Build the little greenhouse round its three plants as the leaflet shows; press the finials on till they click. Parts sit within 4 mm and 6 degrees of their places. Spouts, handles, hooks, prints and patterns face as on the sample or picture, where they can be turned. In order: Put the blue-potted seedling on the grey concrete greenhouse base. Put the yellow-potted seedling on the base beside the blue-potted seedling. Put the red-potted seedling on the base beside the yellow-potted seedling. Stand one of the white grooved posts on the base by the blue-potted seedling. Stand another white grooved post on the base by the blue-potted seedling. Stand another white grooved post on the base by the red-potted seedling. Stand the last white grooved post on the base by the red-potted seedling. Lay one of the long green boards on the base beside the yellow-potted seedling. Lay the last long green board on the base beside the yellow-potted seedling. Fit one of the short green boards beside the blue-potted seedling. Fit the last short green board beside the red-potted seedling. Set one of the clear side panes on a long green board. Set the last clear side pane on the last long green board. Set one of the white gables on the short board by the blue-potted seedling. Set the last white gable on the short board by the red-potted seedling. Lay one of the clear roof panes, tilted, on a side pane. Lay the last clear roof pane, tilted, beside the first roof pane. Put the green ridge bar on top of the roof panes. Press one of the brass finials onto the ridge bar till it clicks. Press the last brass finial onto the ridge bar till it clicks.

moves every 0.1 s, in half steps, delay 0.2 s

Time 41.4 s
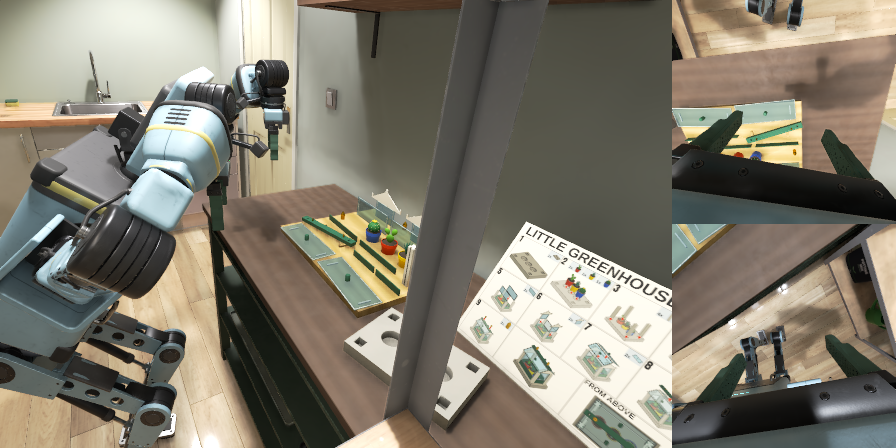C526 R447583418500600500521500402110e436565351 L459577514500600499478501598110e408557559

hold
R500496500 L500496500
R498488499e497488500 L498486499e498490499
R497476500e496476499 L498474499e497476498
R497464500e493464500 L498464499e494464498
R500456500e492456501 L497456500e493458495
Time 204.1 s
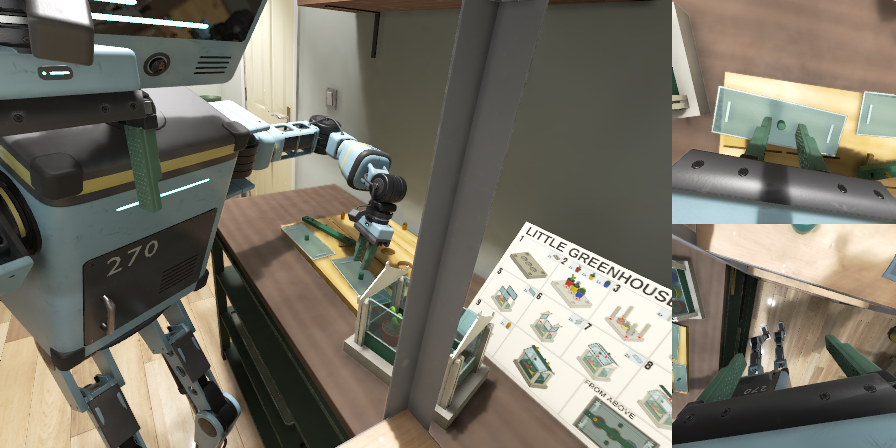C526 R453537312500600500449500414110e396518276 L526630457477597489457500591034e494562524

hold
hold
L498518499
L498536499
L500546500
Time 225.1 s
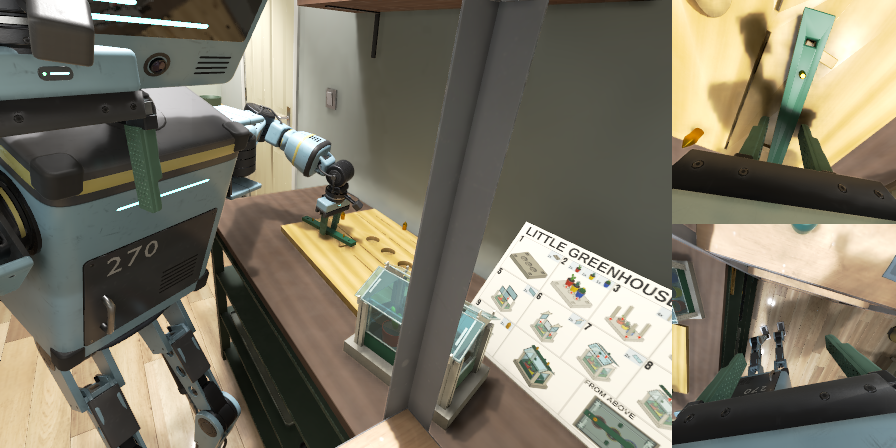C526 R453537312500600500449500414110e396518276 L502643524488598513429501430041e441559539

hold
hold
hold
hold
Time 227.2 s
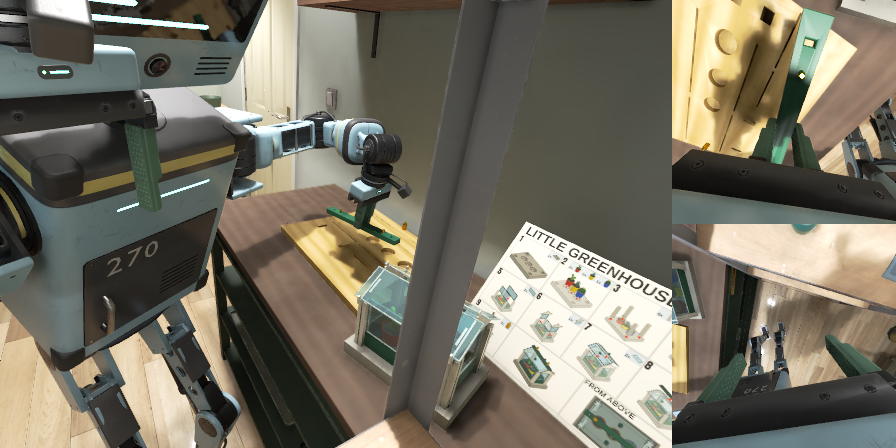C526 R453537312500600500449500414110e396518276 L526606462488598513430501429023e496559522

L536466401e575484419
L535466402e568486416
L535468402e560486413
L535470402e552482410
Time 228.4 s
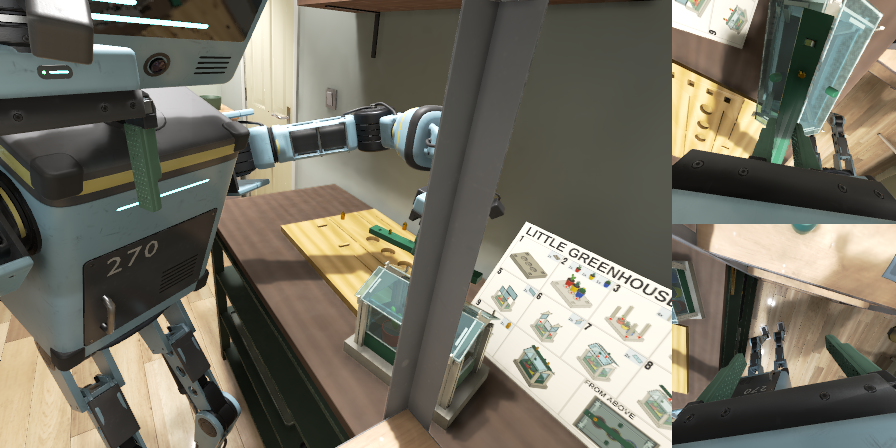C526 R453537312500600500449500414110e396518276 L549589398487598513430500428023e527543461

L509528477
L505520493
hold
hold
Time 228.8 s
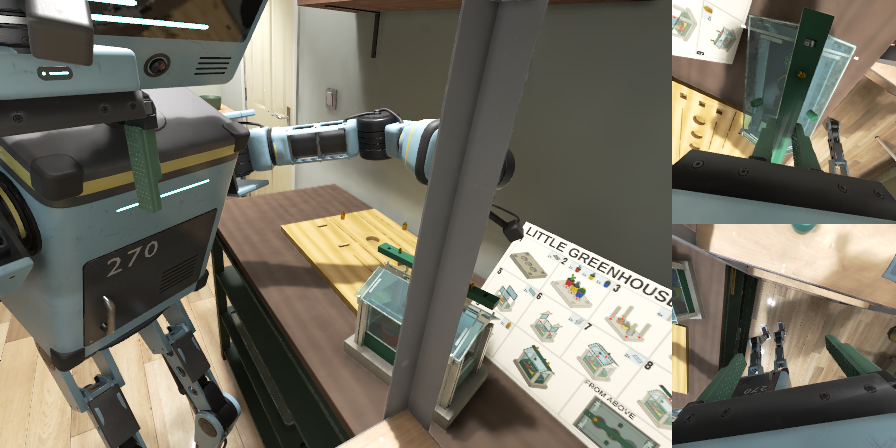C526 R453537312500600500449500414110e396518276 L552594391487598512430500428023e527545454

hold
L500512500
L500524500500502500500
L500524500
L500516500
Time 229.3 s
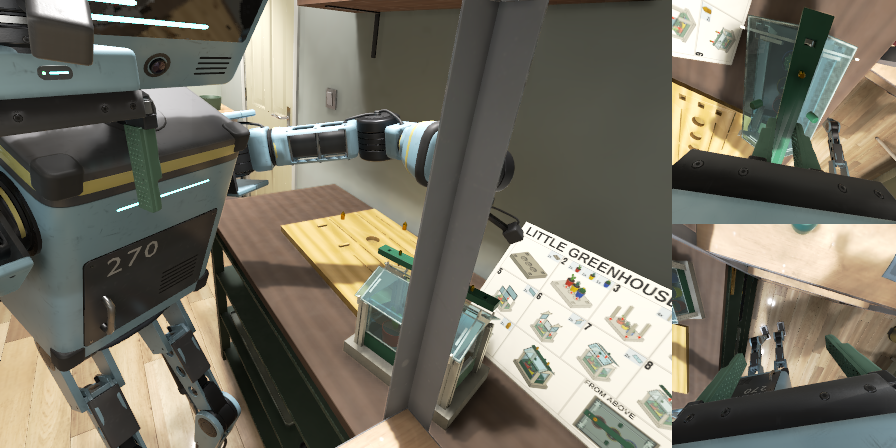C526 R453537312500600500449500414110e396518276 L552596391487598512430500428023e527546454

L500510500
L500510500
L500510500
L500510500
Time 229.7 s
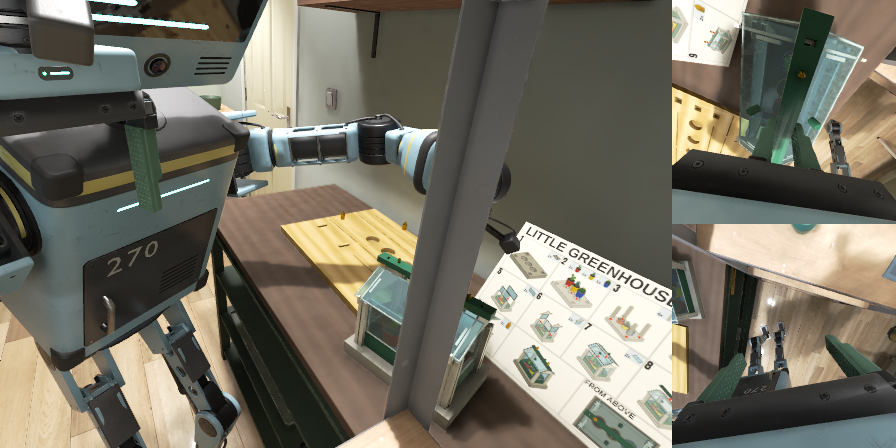C526 R453537312500600500449500414110e396518276 L552599391488598512430500429023e528547454

L500506500
hold
hold
L500500500500500500510
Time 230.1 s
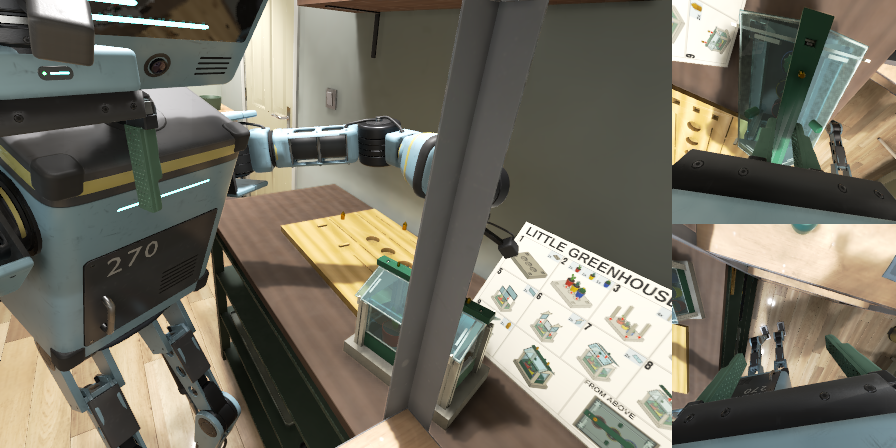C526 R453537312500600500449500414110e396518276 L552601391488598512430500429023e528548455

L500500500500500500509
hold
hold
L500490500
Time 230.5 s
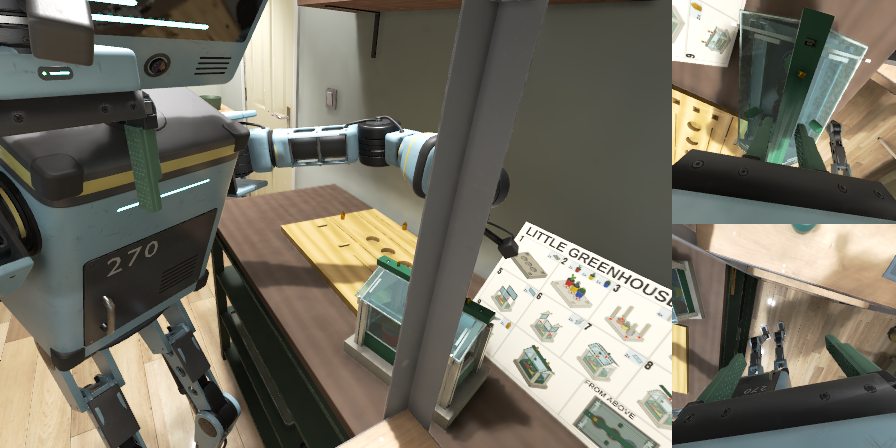C526 R453537312500600500449500414110e396518276 L552601391488598512430500429032e528548455

L500474503
L496462519
L489462546498500499500
L484472574
L481492595
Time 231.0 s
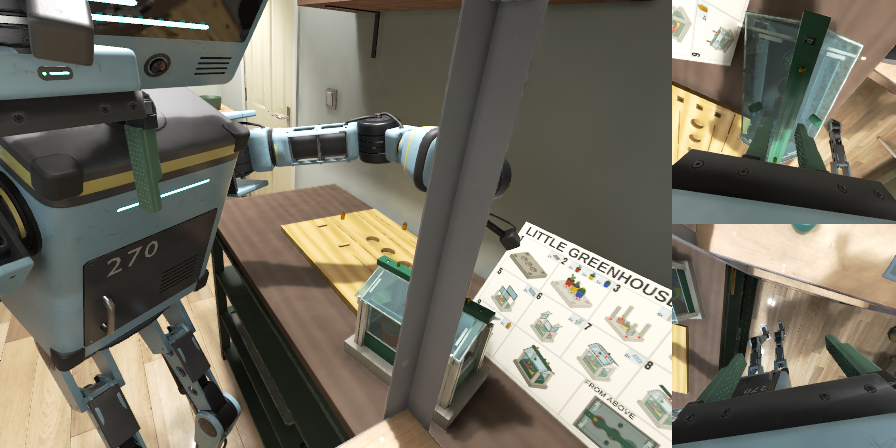C526 R453537312500600500449500414110e396518276 L551595394488598512430500429032e527545460

L478506603498500499500
L478514603
L478518603498500499500
L477522604498500499500e461516600
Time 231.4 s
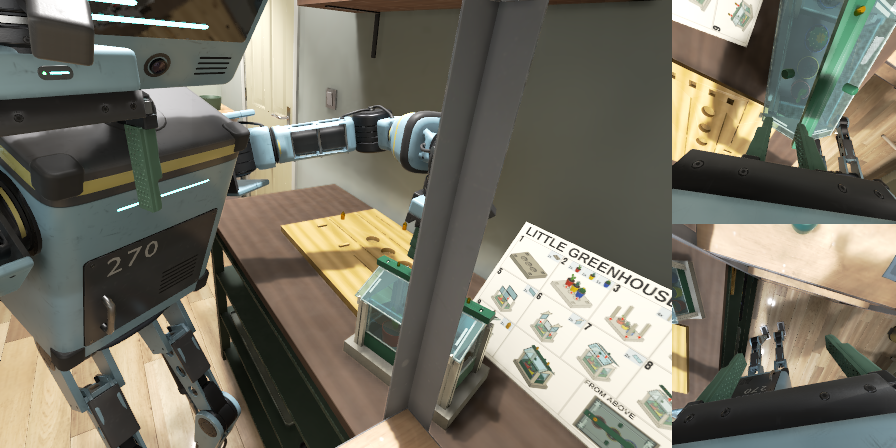C526 R453537312500600500449500414110e396518276 L547594414489599511430500429032e523547482

L477524601498500499500e454516595
L478526603500500497500
L478526603498500499500
L480526601498500499500
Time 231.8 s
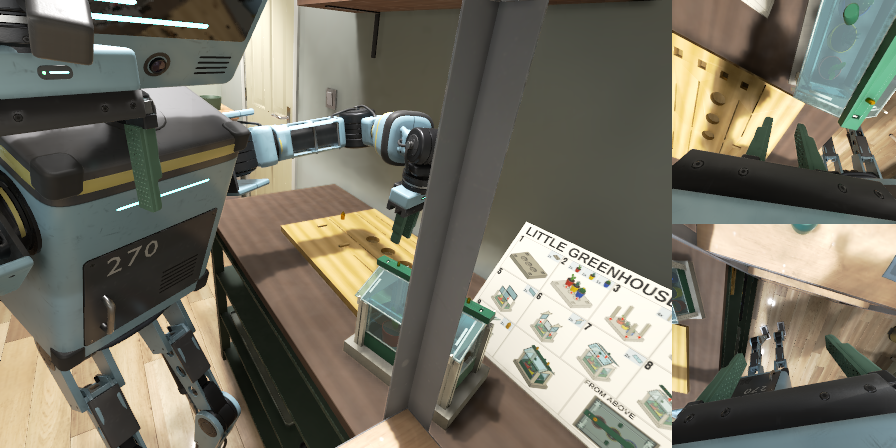C526 R453537312500600500449500414110e396518276 L542598436491599509430500429032e513551503

L478526600497500498500
L478524600
L480524601500500497500
L478526603500500497500
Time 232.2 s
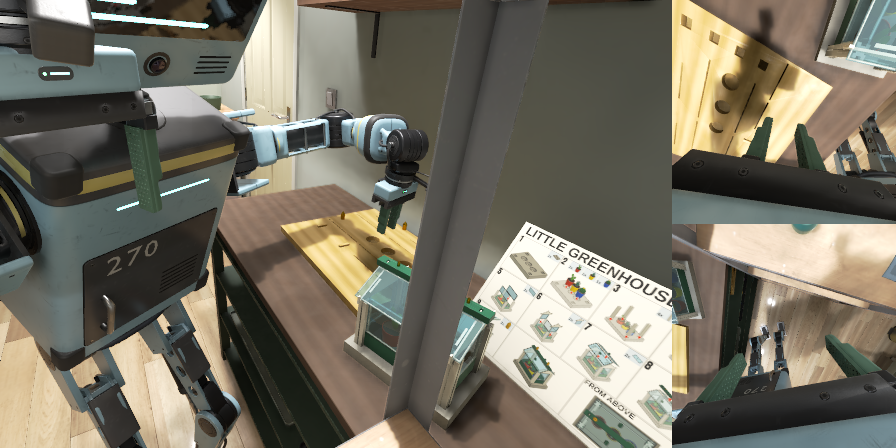C526 R453537312500600500449500414110e396518276 L537604458493599507430500429032e498558521

L478526603497500498500
L478524603497500498500e410526547
L478524600e413528539
L478526600498500499500e415526530
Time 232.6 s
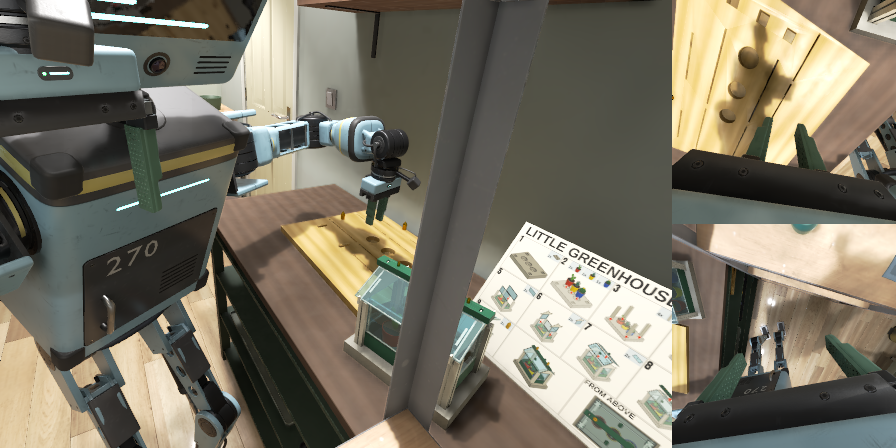C526 R453537312500600500449500414110e396518276 L532609480495600505430500429032e478563532

L480526601497500498500e414520524
L478526603498500496500e416518518
L478524603e425516513
L480524601498500499500e433512508
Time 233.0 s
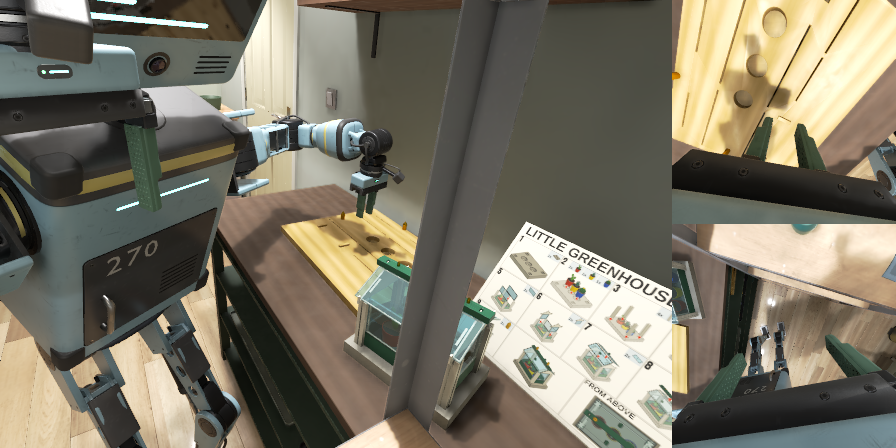C526 R453537312500600500449500414110e396518276 L527615502496600503430500429032e460568538

L480526601497500498500e440510504
L480528601e447510502
L478528603500500497500e456506500
L479528598500502497500e461506499
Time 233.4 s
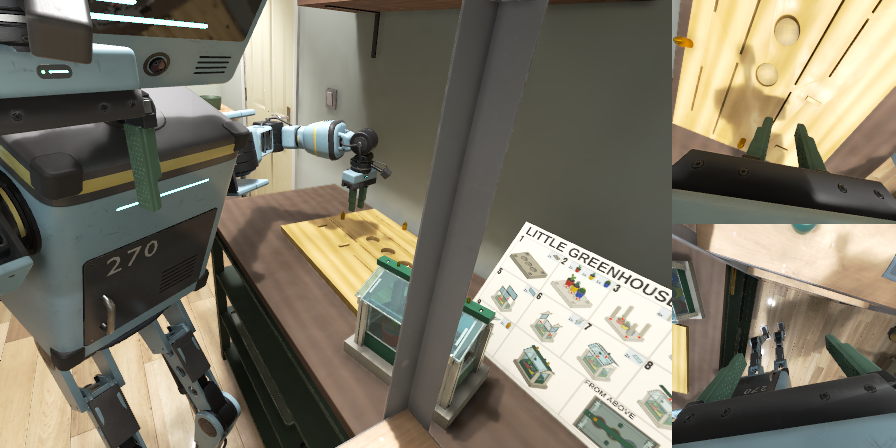C526 R453537312500600500449500414110e396519276 L522620524498600501430500429032e447570539

L480530597e471504499
L481534589498500499500e484508498
L485528573e491508499
L490526549
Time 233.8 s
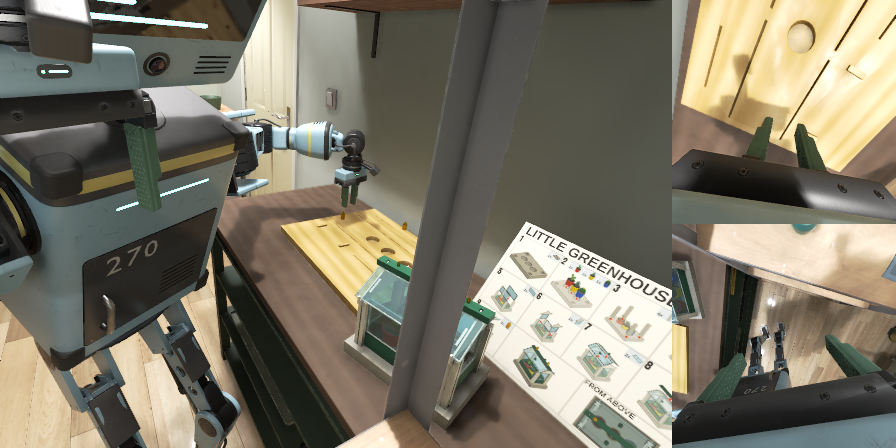C526 R453537312500600500449500414110e396518276 L517627546500600501429500430032e441572538

L496518527
hold
hold
L500500500
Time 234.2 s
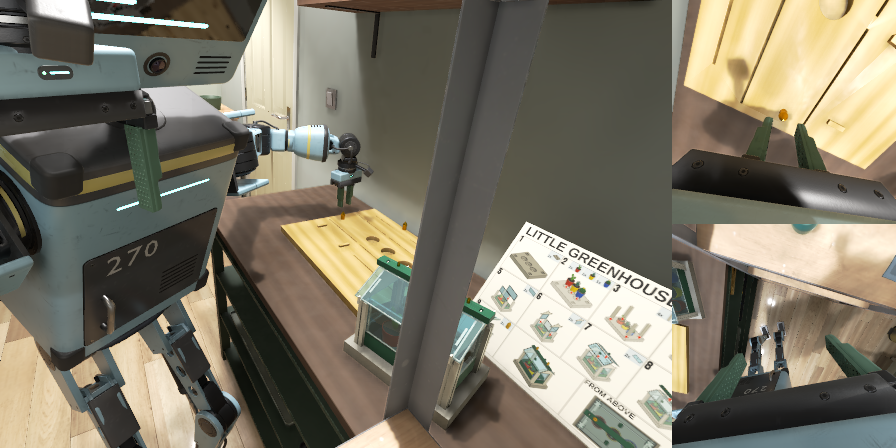C526 R453537312500600500449500414110e396518276 L515631555500600500429500429032e440572538

hold
L500510500
L500526500
L501540498
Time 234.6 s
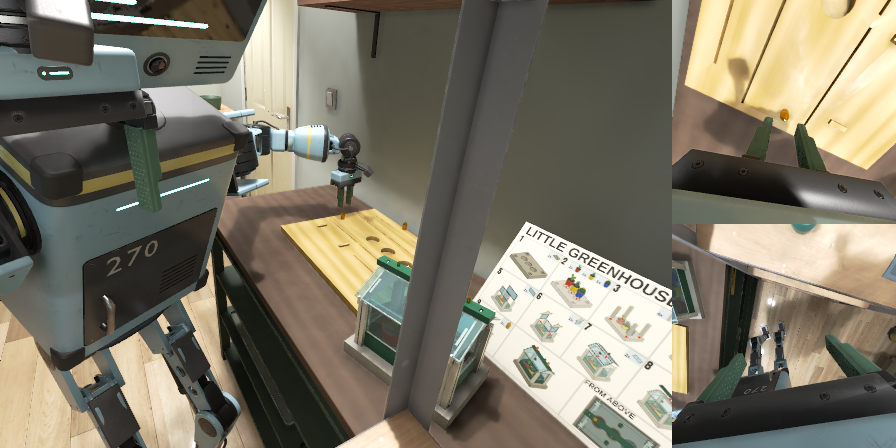C526 R453537312500600500449500414110e396518276 L515632555500600500429500429032e440572538

L500546500e504518498
L500544500
L500534500
L500520500
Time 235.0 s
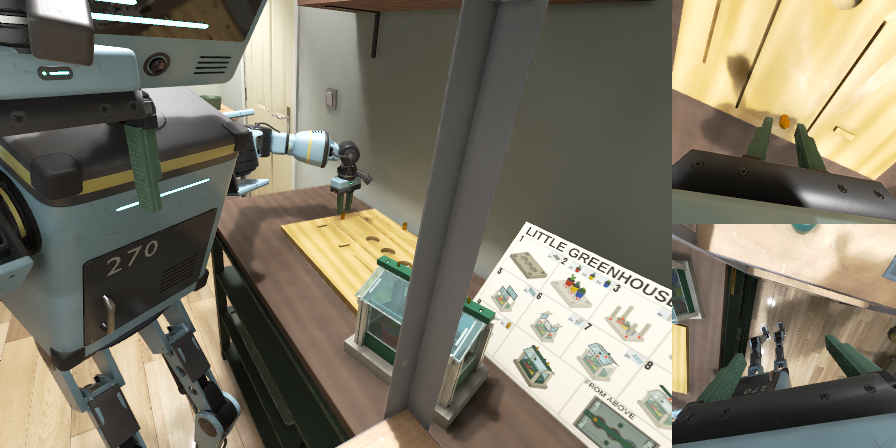C526 R453537312500600500449500414110e396518276 L515640555500600500429500429032e441575538

hold
hold
L500500500500500500468
hold
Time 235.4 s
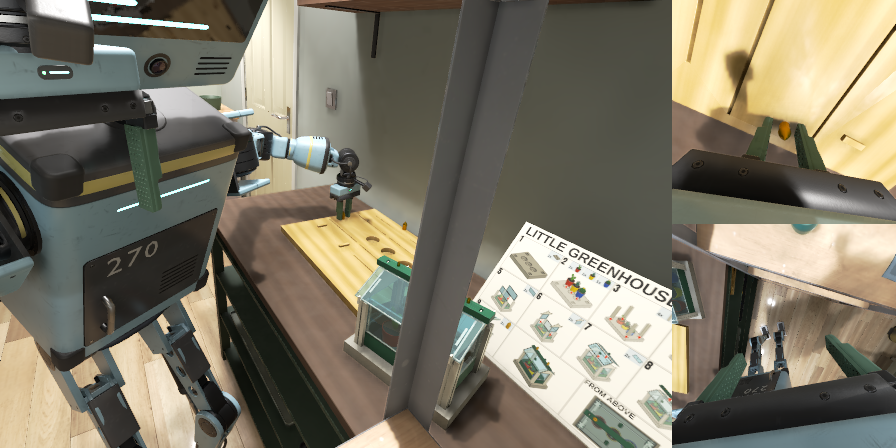C526 R453537312500600500449500414110e396518276 L515644555500600500429500429032e441576538

hold
hold
hold
hold
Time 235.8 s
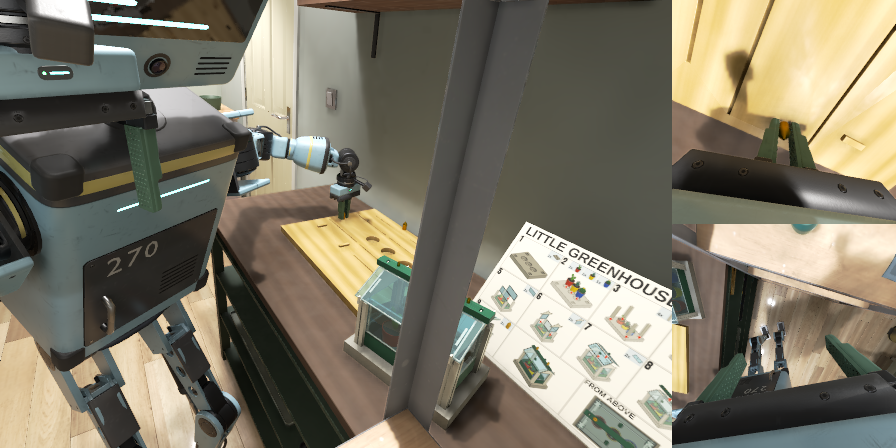C526 R453537312500600500449500414110e396518276 L515644555500600500429500429014e441576538

L502480494
L504462481
L511452454e499490502
L519452428e509494501
L525456410e516492502
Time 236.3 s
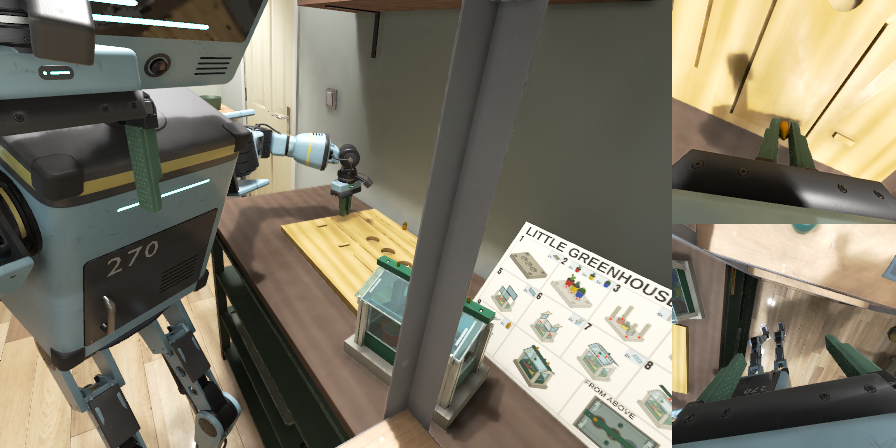C526 R453537312500600500449500414110e396518276 L516637550500600500429500429014e441574538

L527462404e526494501
L528466399e534498500
L528466399e542492500
L527468397e550494499
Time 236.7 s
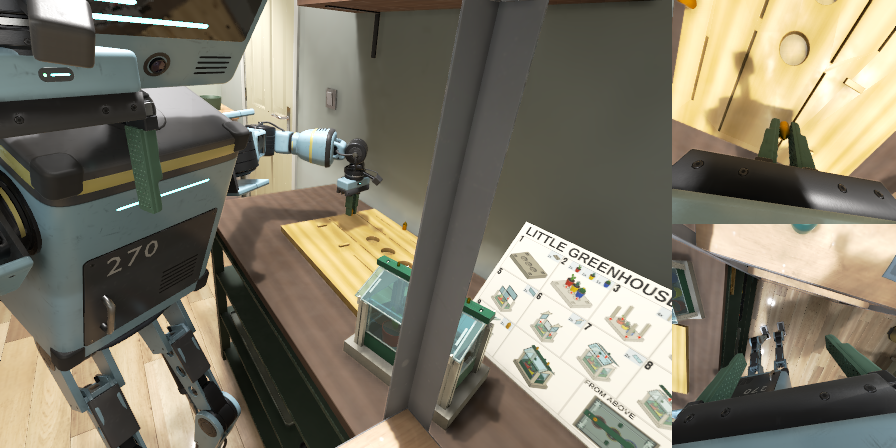C526 R453537312500600500449500414110e396518276 L522629530500600501429501429014e446573538

L529470398
L528472399
L528472399
L526472398e576486483
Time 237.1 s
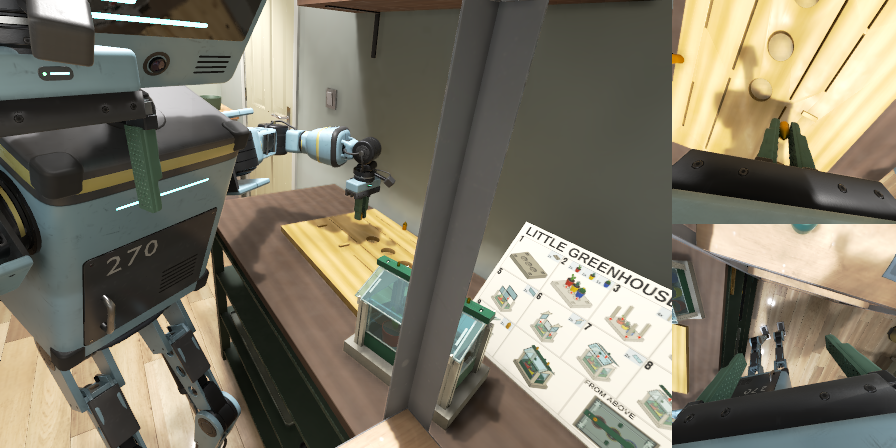C526 R453537312500600500449500414110e396518276 L528622508500600500429500429014e458570538

L528470399e578486480
L529470398e582480475
L529470398
L526470398500498500500
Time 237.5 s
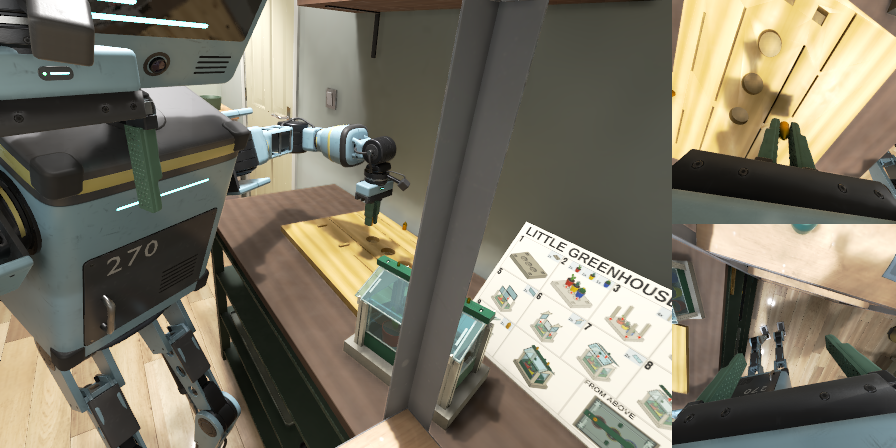C526 R453537312500600500449500414110e396518276 L535616486500600500429500429014e475566534

L528470399
L528472399
L529472398
L529472398
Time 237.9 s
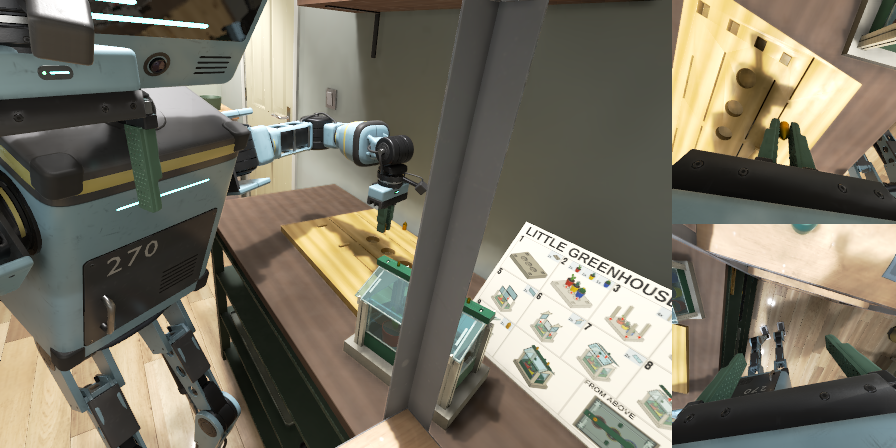C526 R453537312500600500449500414110e396518276 L541610464500600500430500429014e494559524

L528470399
L526470398e565462426
L528470399
L529470398
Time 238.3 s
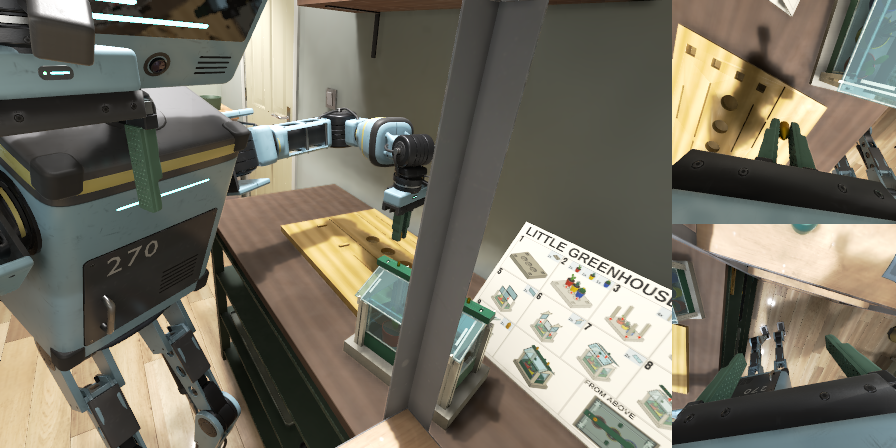C526 R453537312500600500449500414110e396518276 L547604442499600500430500429014e510552508

L527472397
L529472398
L528470399
L528470399
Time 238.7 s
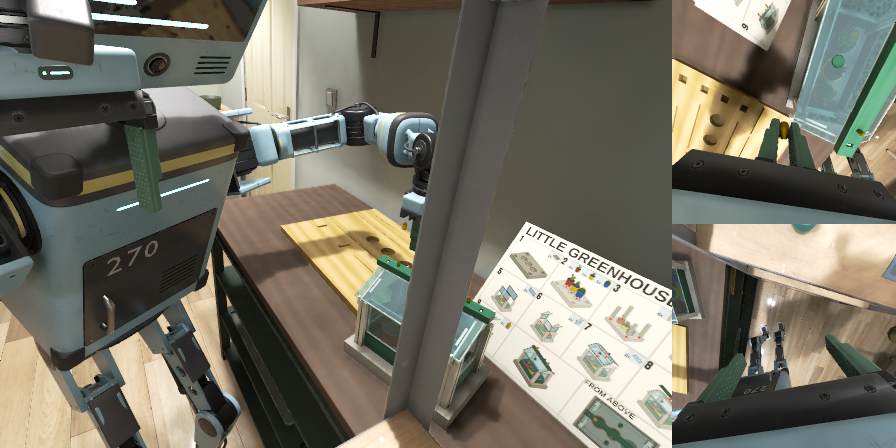C526 R453537312500600500449500414110e396518276 L553598419499600500430500429014e521546489

L527472397e522476397
L527474397e514476394
L528476399
L525482407
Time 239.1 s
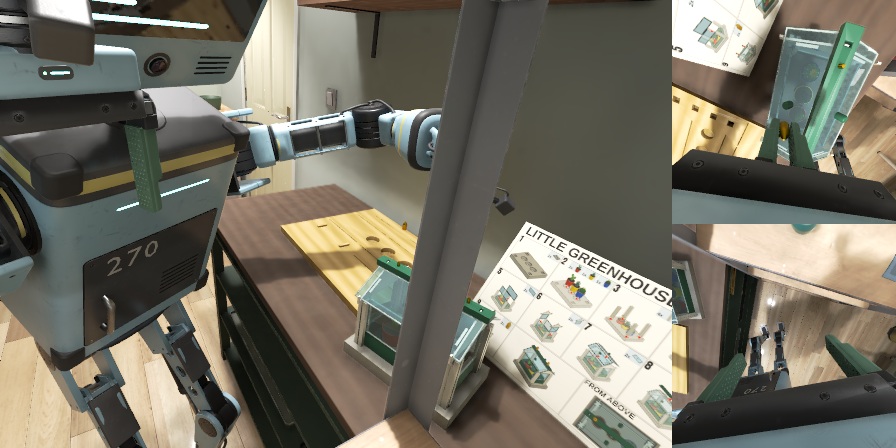C526 R453537312500600500449500414110e396518276 L560591397499600500430500429014e526541466

L521488422
L516496443
L511504464
L506504485
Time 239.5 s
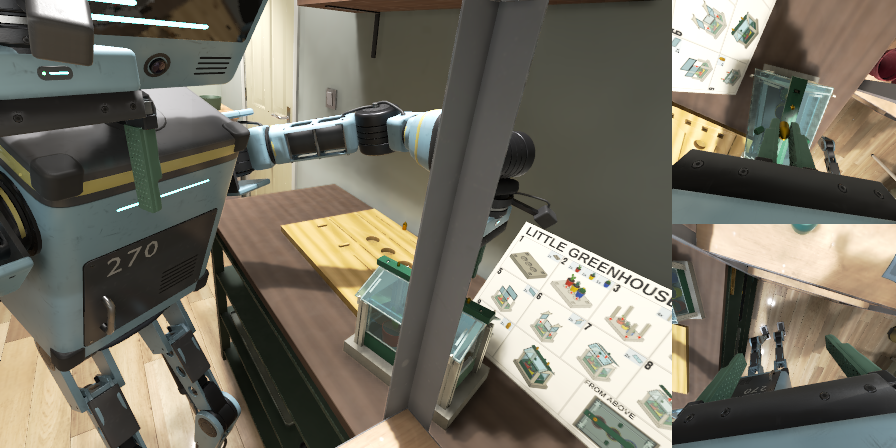C526 R453537312500600500449500414110e396518276 L564589380499600500430500429014e526540446

L502502497
L500500500
hold
L500502500
L501518498
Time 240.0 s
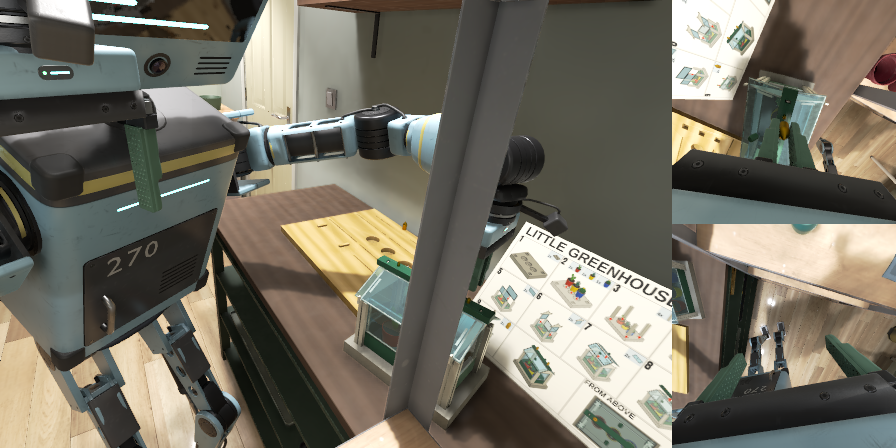C526 R453537312500600500449500414110e396518276 L565589378500600500430500429014e525541444

L503534500
L502530501
L500516500498500499500
L500510500
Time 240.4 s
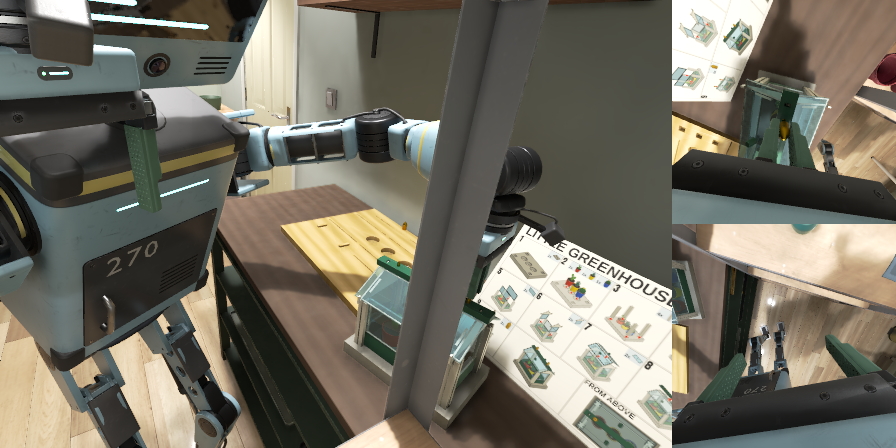C526 R453537312500600500449500414110e396518276 L565595378500600500430500429014e526543444

L500510500
L500510500
L500508500
hold
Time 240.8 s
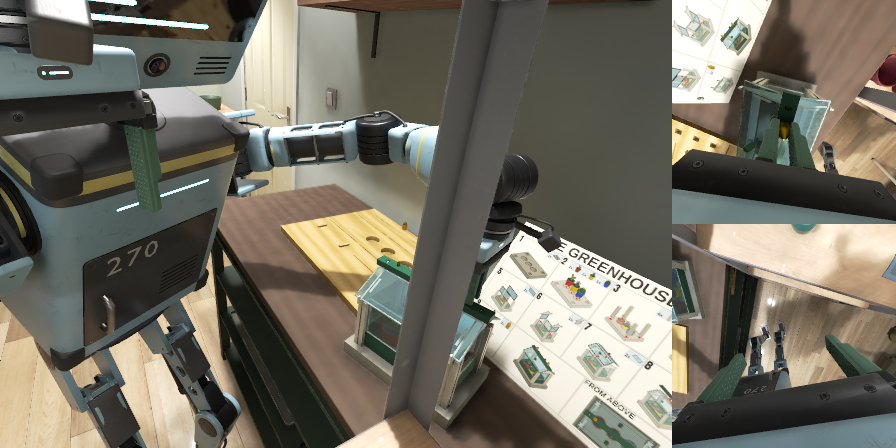C526 R453537312500600500449500414110e396518276 L565597378500600500430500429014e526544445

hold
L500506500
L500510500
L500514500
L500516500
L500520500
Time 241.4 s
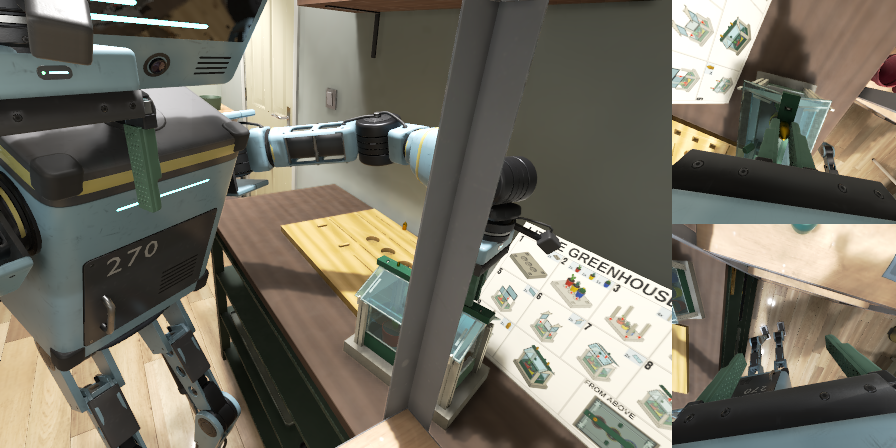C526 R453537312500600500449500414110e396518276 L565597378501600499430500429014e526544445

L500522500
hold
hold
L502512501
L500502500
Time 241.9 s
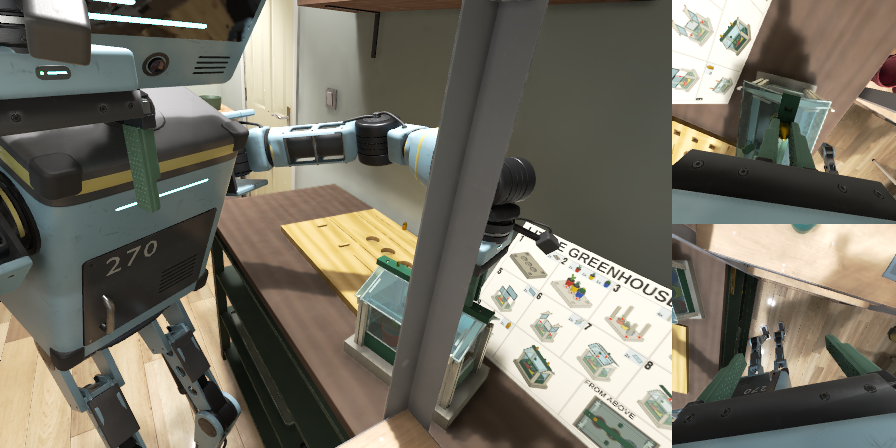C526 R453537312500600500449500414110e396518276 L565597378501600499430500429014e526544445

L501500498
L500500500500500500512
hold
hold
